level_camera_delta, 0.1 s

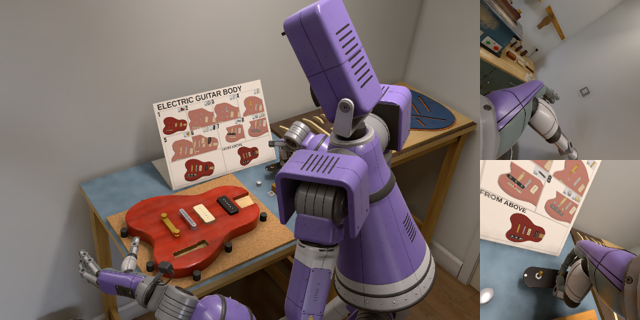R 209 1141 1585, 0 100 1, -7 -1 100, 0, tips 18 37 106, 19 52 108, 7 44 67, -10 42 59. L -244 872 868, -31 0 95, 94 -12 31, 96, tips 15 12 123, 21 -106 124, 4 -106 125, -13 -107 122. Base. Camera 1181, 3 58 81, 100 -5 0

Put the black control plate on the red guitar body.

R485471475500489500500t502514492i503488492m500500499r500500500 L500500500
